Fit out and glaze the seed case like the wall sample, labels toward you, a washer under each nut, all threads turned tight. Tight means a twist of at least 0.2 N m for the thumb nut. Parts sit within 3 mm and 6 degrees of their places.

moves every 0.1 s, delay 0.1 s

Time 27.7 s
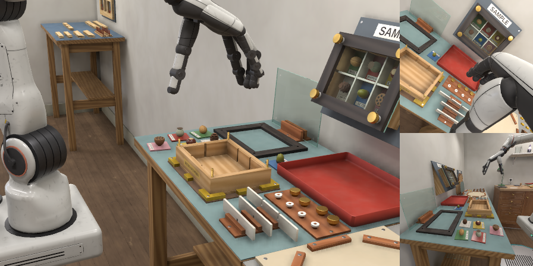C520 R508560503500600501590499543136t521485675i530648677m506649678r482650673l460647646e391521529

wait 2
Ri501500500m501500500r500485502l500497502
Ri503500500m502500500r501441491l502469509
Rm503500500r502416458l509424494
Ri503501500r503428424l511413455
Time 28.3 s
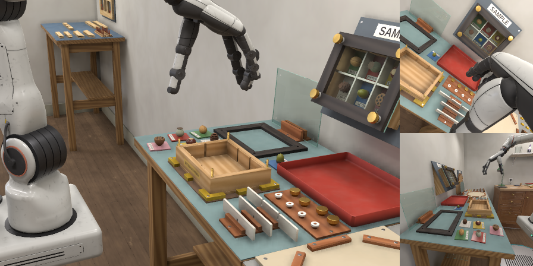C520 R508560503500600501590500543136t521485675i532648677m507649678r483609671l461627653e391521529

Rr501467433l506445432
Rr501494464l502484451
Rl501501481
Rr501500497l501502495
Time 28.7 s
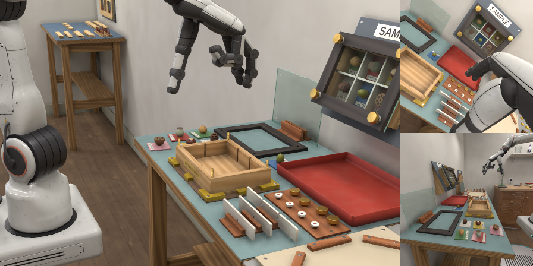C520 R508560503500600501590499543136t521484675i534648677m509649678r485557596l469554590e391521529

Rl500501495 B499505499
Rl500501496 B497517495
B494533491
Rl501500499 B493546488
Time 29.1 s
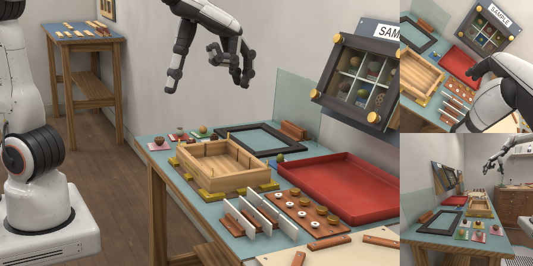C520 R505560505500600501591500542136t521484675i534648677m509649678r486557593l469556585e390521531

B492550487
B492547487
B493538489
B496524493
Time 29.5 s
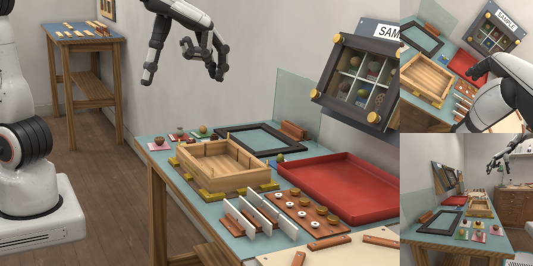C520 R492560520500600501592500539136t521484675i534648677m509649678r486557593l470556585e378521549

hold
hold
hold
hold
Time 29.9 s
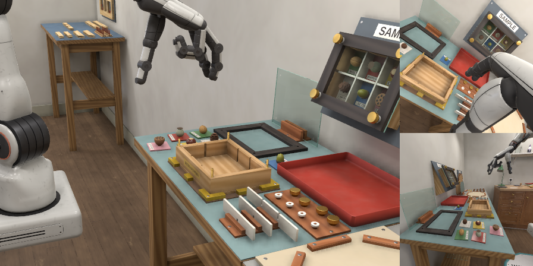C520 R490560521500600501592500538136t521484675i534648677m509649678r486557593l470556585e375521554

hold
hold
hold
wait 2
Re499496501
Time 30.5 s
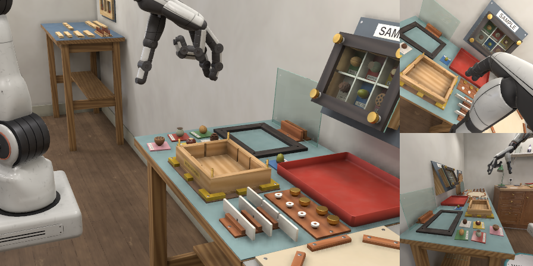C520 R490560522500600501592500538136t521484675i534648677m509649678r486557593l470556585e375521554

R500501500e498492501
Re497488502
Re497486502
Re497484502
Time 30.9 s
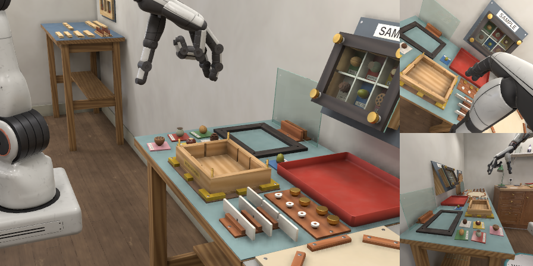C520 R490560522500600501592500538136t521484675i534648677m509649678r486557593l470556585e374518554

Re497482502
Re497481502
Re497481502
Re497481502
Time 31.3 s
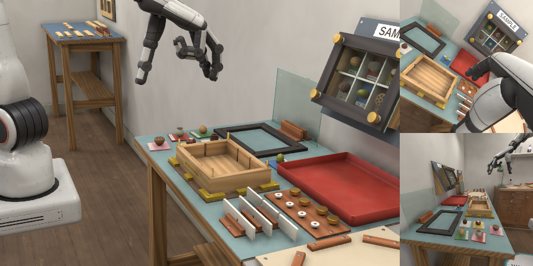C520 R490560522500600501592500538136t521484675i534648677m509649678r486557593l470556585e373510555

R499499500e498482501
Re498485501
Re499488501
Re499491500
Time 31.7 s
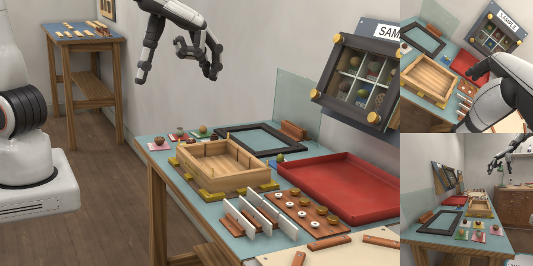C520 R490560522500600501592500538136t521484675i534648677m509649678r486557593l470556585e373503555

hold
R500499500
hold
hold
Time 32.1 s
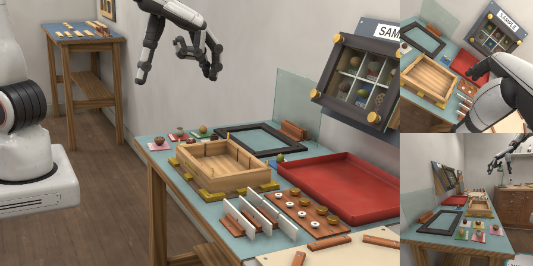C520 R490560522500600501592500538136t521484675i534648677m509649678r486557593l470556585e372500555

R501500500i500499500
R505505498t500506502i500494501m500494500
R512511495t500511501i500489500m500488500
R519519491500501499500t500511501i500493499m500488500
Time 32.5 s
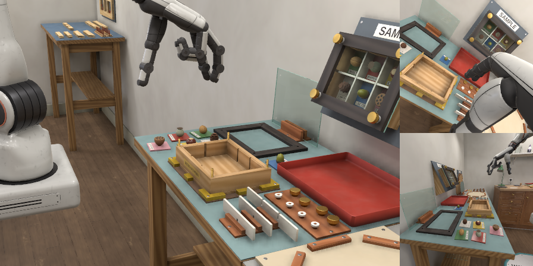C520 R491561521500600501592500538135t521487676i533640680m509646678r486557593l470556585e373500555

R526526488t500511500i500496498m500488500
R530530486500501498500t500511500i500494499m500488500
R532531485t500512500i500489500m500488500
R533532485500501498500t500512500i500488500m500488500
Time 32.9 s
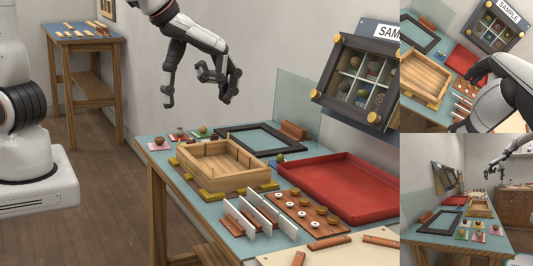C520 R503573515501600501593499537107t522502677i534632678m509629678r486557593l470556585e383499549

R533532484500501497500t500511500i500488500m500488500
R533533484500501497500t500511500i500488500m500488500
R533532485500501497500t500510500i500488500m500488500
R533532485500501497500t500510500i500488500m500488500
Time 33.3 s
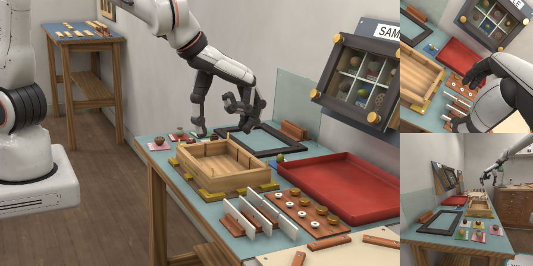C520 R518588508502600502593497536077t522516677i533616678m509614678r486557593l470556585e399499540

R533532485500502497500t500509500i500488500m500488500
R533532485t500509500i500488500m500488500
R532532485500501497500t500509500i500488500m500488500
R529530487t500510500i500488500m500488500
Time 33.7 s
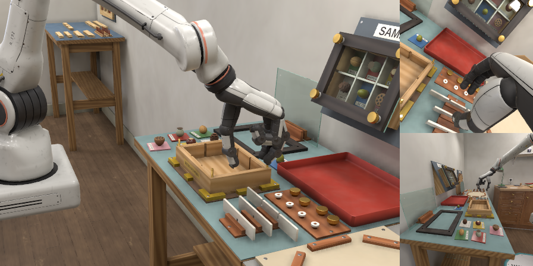C520 R533602501504600503594496534051t522528677i534600678m509599678r486557593l470556585e415503531

R524530489499501497500t500510500i500487500m500489500
R515528493t500511500i500494500m500495500
R506526497t500511500i500495500m500496500
R502520499t500504499i500496499m500497499l500500499
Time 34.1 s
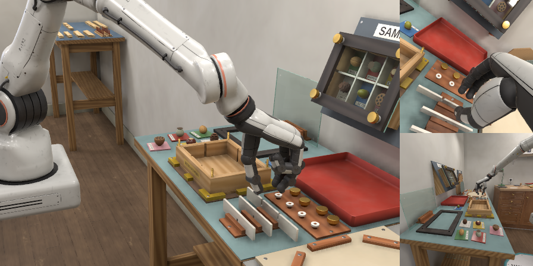C520 R542616497505600503594494533026t522540677i534588678m509588678r486557593l470556585e427510524

R500515500t501514495i499490497m500491496r500501497l500500497
R499508501t500503500i500499500m501500500r500500501l501500500
Rt500509498i499497499m500497499r500500499l501500499
Rt501517495i499493498m500493498r500501497l501501497
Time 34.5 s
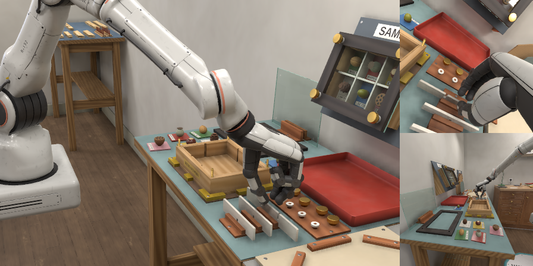C520 R543622497506600502594493533011t522550675i533582677m509583677r486557593l470556584e429512523

Rt499497501i500503501m500502501r500500501l500500501
Ri501506502
Rr500500503l500500502
R498498501l500500501
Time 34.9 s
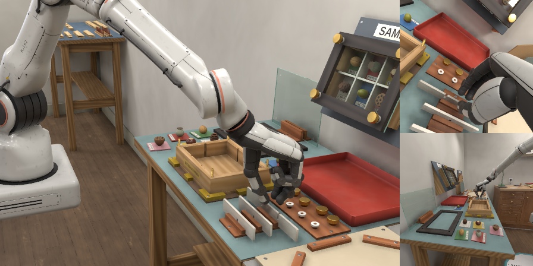C520 R543622497507600502594493533014t521550676i533584678m509584677r486557593l470556584e429511523

hold
hold
hold
R500507501
R501514503500501499500
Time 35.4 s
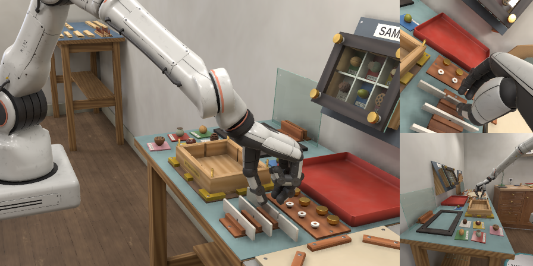C520 R542621497507600502594493533017t521547676i534586678m509585678r486557594l470556585e429511523

R500517503
R499514501
R499508500
hold
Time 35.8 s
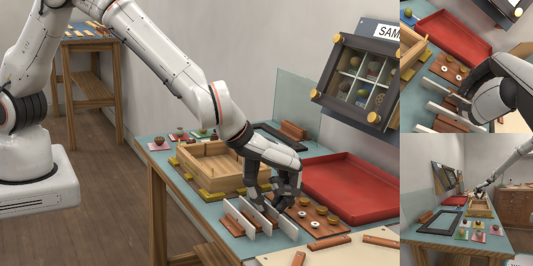C520 R543628497507600502594493532017t521547676i534586678m509585678r486557594l470556585e431513522

hold
Rt500503500i500497500m500497500
Rt500505500i500494500m500495500
Rm500495500
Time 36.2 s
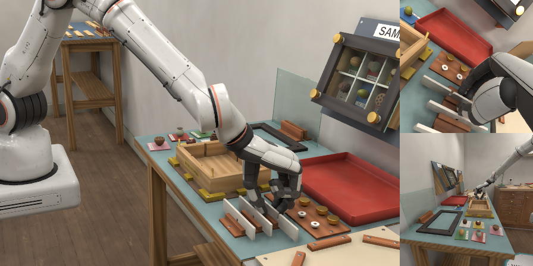C520 R543629497507600502594492532014t521548676i534584678m509584678r486557594l470556585e432513522

Rt500504500i500494500m500499500
Rt500504500i500494499m500500499
Ri500494499
Rt500504500i500496500
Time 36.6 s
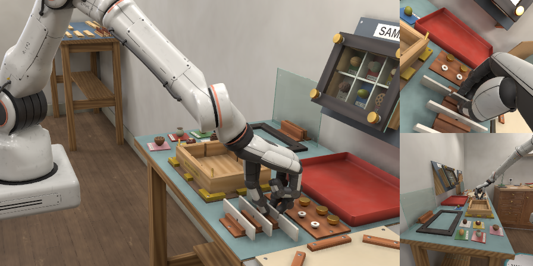C520 R543629497507600502594492532006t521553677i534577678m509583678r486557594l470556585e432513522

Rt501502499i499498499m500498499
Rt501508497i498495498m499496499r500500497l501500497
Rt502513495i498493496m499493497r500500496l501501496
Ri498492497r500500496
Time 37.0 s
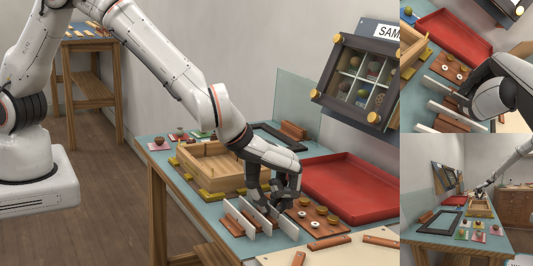C520 R543629497507600502594492532002t521555676i534577678m509580677r486557592l470556583e432513522

Rt501512496i498491497r500500496l501501496
Rm500496499r500500496
Rr500501496l501501497
Rr500501496l500501497
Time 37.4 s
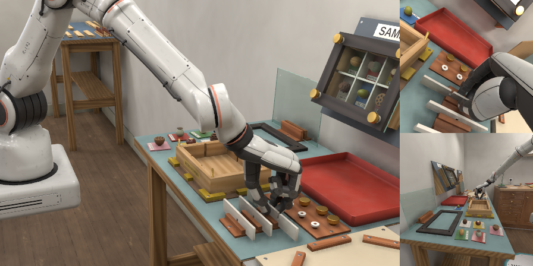C520 R543629497507600502594492532001t521555676i534577678m509579676r486557587l470557579e432513522

R499498500
R499491500r499501496l500501497
R499480501
R498468502t501513496m500496498r499501497l500501497
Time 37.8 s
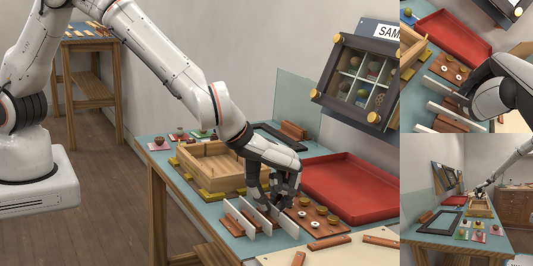C520 R543626497508600502594492532000t521556676i533576678m509579677r486558583l470558575e431513522

R496462507
R491467522r500502498
R484479537
R481491546
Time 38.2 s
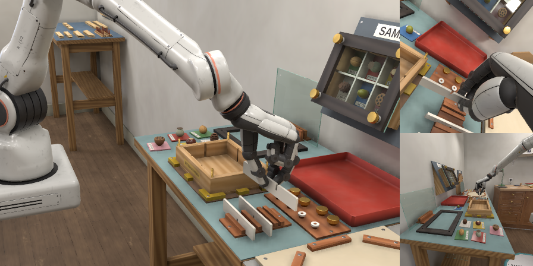C520 R540613504508600502594492532000t521556676i533576678m509579677r486560580l469559573e424508527

R480497547
R480500547
R480499546
R480499547
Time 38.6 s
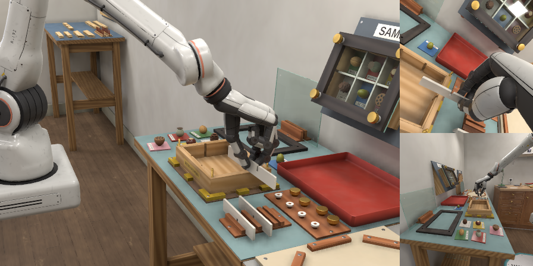C520 R532611524508600501594492532000t521556676i533576678m509579677r486560580l469559573e413502537

R480499548
R480499547
R480499545
R482500543
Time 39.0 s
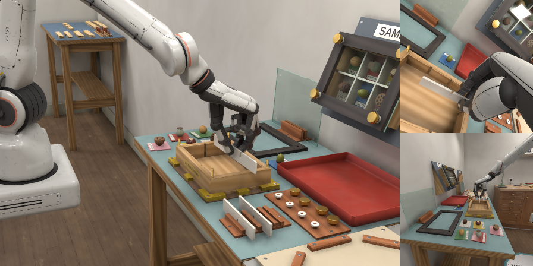C520 R523611545508600501594492532000t521556676i533576678m509579677r486560580l469559573e402499543

R485501536
R490505523
R495509510
R499507502
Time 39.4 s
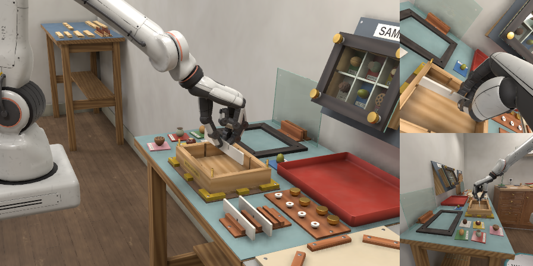C520 R518613559508600501594492532000t521556676i533576678m509579677r486560580l469559573e395499545

hold
hold
hold
hold
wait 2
